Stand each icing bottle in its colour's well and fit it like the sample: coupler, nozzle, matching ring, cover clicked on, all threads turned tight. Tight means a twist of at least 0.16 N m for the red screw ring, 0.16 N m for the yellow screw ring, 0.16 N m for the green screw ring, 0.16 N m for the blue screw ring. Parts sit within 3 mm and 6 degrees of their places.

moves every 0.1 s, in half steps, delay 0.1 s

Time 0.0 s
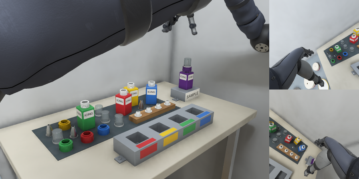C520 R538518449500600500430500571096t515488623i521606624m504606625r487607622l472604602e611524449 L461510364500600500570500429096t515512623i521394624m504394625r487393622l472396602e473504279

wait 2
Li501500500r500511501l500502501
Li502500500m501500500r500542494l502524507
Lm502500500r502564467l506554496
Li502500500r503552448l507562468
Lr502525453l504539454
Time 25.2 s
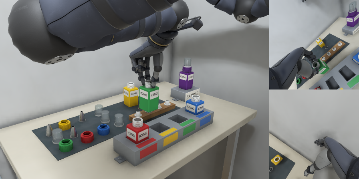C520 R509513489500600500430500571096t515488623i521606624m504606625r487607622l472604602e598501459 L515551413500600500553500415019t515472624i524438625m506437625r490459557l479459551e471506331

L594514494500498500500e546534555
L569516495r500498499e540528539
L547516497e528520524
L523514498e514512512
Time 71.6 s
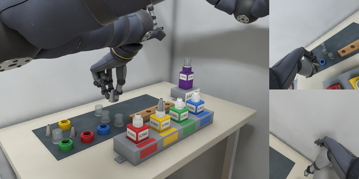C520 R509514489500600500430500571096t515488623i521606624m504606625r487607622l472604602e598501459 L488556398499600501570501429011t515467624i524441625m506441625r490458557l478459551e466503309

L561504443e506514483
L541510462
L523512481
L510510493
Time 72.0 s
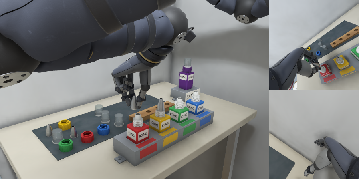C520 R509513489500600500430500571096t515488623i521606624m504606625r487607622l472604602e598501459 L502556385499600501570501429011t515467624i524441625m506441625r490458556l478458551e468506304

hold
hold
L500500500
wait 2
L501502499
L501504499
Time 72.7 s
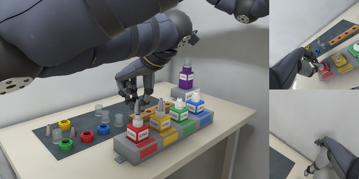C520 R509513489500600500430500571096t515488623i521606624m504606625r487607622l472604602e598501459 L503558384500600500570500429011t515467624i524441625m506441625r490458556l478458551e468507304

L501510499
L501516499
L501518499
L500518500
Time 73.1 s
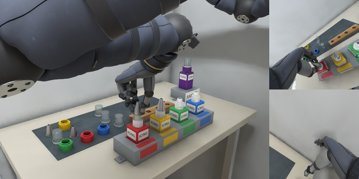C520 R509513489500600500430500571096t515488623i521606624m504606625r487607622l472604602e598501459 L503560384500600500570500429011t515467624i524441625m506441625r490458556l478458551e469508304

L500512500
L500508500
hold
hold
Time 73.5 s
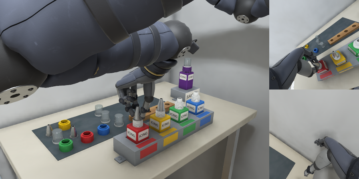C520 R509513489500600500430500571096t515488623i521606624m504606625r487607622l472604602e598501459 L503563384500600500570500429011t515467624i524441625m506441625r490458556l478458551e469509303

hold
Lt501495499i499503499m500503499
L500498500t501500500i500501500m500501500
Lt500502500i500498500m500498500
Lt500502500i500497500m500497500
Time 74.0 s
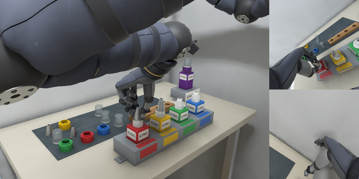C520 R509513489500600500430500571096t515488623i521606624m504606625r487607622l472604602e598501459 L503563384500600500570500429012t515468624i524441625m507441625r490458556l478458551e469509303

Lt500503500i500496500m500496500
L500496500t500506500i500492500m500492500r500501502l500501501
L500480500r500503503l500502504
L496460501r500502506l500501503
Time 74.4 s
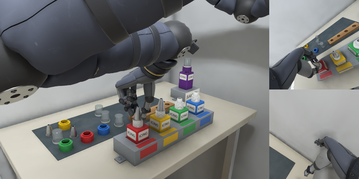C520 R509513489500600500430500571096t515488623i521606624m504606625r487607622l472604602e598501459 L503562384500600500570500429021t515472624i524436625m507436625r490458556l478459551e469509303

L474440511500504500500r500501504l501501505e480460497
L447432520500508500500r500500503l501501504e475442488
L418462530500512500500r500500502l501501504
L400502539500514500500r500500502l500500502
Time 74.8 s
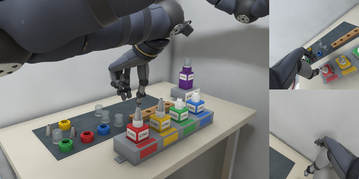C520 R509513489500600500430500571096t515488623i521606624m504606625r487607622l472604602e598501459 L498551386500600500568500427029t515475624i524432625m507431625r490460562l479461557e466501303

L393532540500516500500r500500502l500500502
L397552539500516500500r500500502
L403564537501516499500r500500502e500500503
L411572534501516499500e501506516
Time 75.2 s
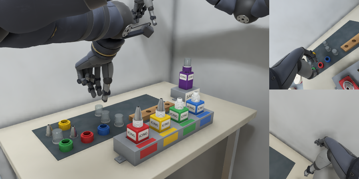C520 R509513489500600500430500571096t515488623i521606624m504606625r487607622l472604602e598501459 L475556395500600500560500420029t515475624i524431625m507431625r490460565l479461559e464497298

L421576530501514501500e502514523
L436576525501512501500
L457564516
L479550506501504501500
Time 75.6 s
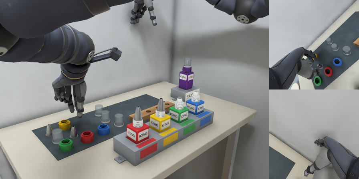C520 R509514489500600500430500571096t515488623i521606624m504606625r487607622l472604602e598501459 L458571402501600500551500414029t515475624i524431625m507431625r490460566l479461560e465499303

L494532503
L501514501
L500504500
L500502500
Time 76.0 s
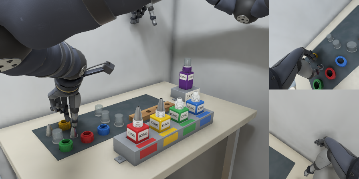C520 R509513489500600500430500571096t515488623i521606624m504606625r487607622l472604602e598501459 L455578403500600500549500413029t515475624i524431625m507431625r490460566l479461560e466502305

hold
hold
L501520499t500496500i499504500m500504500
L503538497t500495500i499505500m500505500
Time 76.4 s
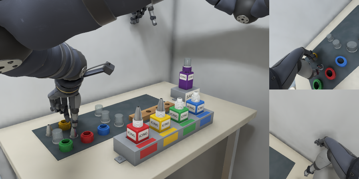C520 R509513489500600500430500571096t515488623i521606624m504606625r487607622l472604602e598501459 L455579403500600501549501413029t515475624i524432625m507431625r490460566l479461560e466503305

L501542499t500495500m500505500
L500532500t500496500i500505500m500505500
L500518500t500496500i500505500m500505500
Lt500496500i500505500m500505500
